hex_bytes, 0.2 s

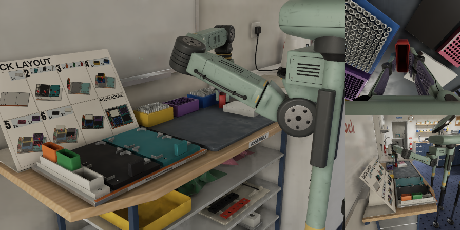R 195 356 1411, 0 100 1, 99 0 -15, 25. Base. Camera 403, -1 29 96, 100 2 0

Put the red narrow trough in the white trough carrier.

7FB800769800800800DB4800800800
